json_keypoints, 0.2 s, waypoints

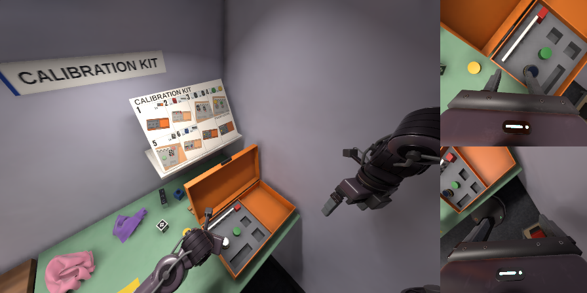R 302 -413 323, 0 0 -100, 0 -100 0, 110. L 363 -15 104, 40 -20 -89, -43 -90 0, 53. Base. Head -9 39. Camera 137 -15 740, 77 -11 -63, -15 -99 0
{"right": {"points": [302.5, -413.4, 443.2, 302.2, -348.0, 323.4, 302.2, -478.0, 323.1]}, "left": {"points": [314.3, 8.6, 211.7, 346.8, -47.7, 104.5, 378.3, 18.0, 104.3]}, "base": [0.0, 0.0, 0.000], "head": [-0.150, 0.680]}

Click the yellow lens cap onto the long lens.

{"right": {"points": [302.6, -413.1, 443.2, 302.4, -347.9, 323.3, 302.4, -477.9, 323.1]}, "left": {"points": [322.8, 45.5, 204.6, 356.2, -9.8, 96.5, 384.7, 60.5, 96.0]}, "base": [-0.1, 0.0, 0.000]}
